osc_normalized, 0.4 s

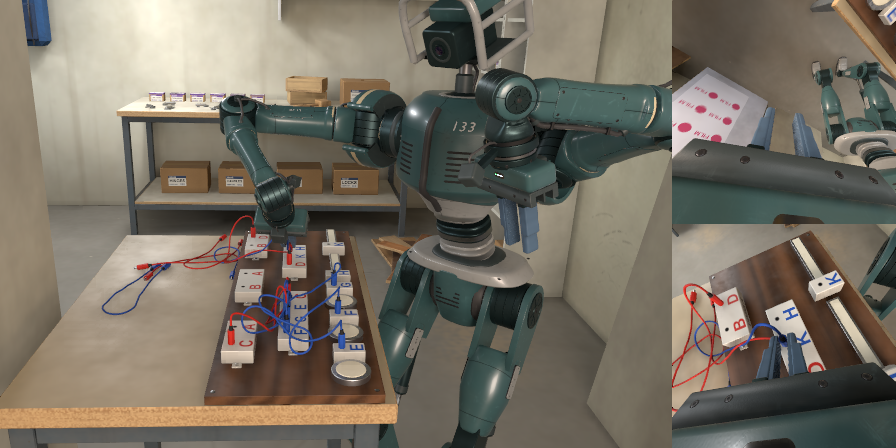R 261 -288 939, -58 -38 -73, -55 84 0, 11. L 413 332 1142, -24 11 -97, -39 -92 -1, 26. Base. Camera 1209 678 1432, -72 -62 -31, -66 75 3

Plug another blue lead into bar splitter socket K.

[0.000, 0.000, 0.061, 0.000, 0.000, 0.000, 0.87, 0.000, 0.000, 0.000, 0.000, 0.000, 0.000, 0.53, 0.000, 0.000, 0.000]
